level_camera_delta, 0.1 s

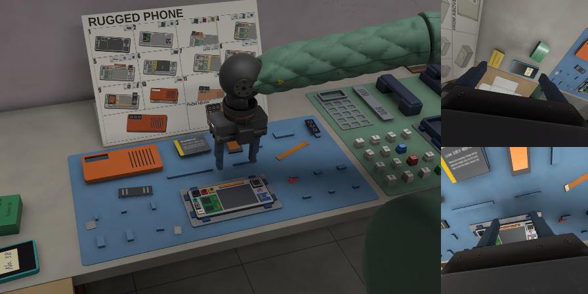R 63 695 800, 1 100 -1, 94 0 33, 65. L -490 509 589, 0 100 0, 88 0 47, 110. Camera 1506, 3 64 77, 100 -4 0

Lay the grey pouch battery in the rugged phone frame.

R455500541501498501518 L500500500
